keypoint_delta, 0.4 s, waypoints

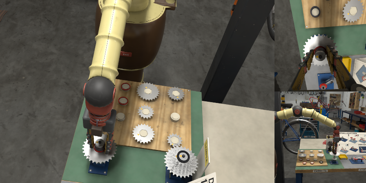R -37 895 496, 0 100 0, 99 0 -13, 40. Base. Camera 1023, 8 77 63, 100 -10 0

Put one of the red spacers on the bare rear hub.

R500501500485501503515501499 B500500500
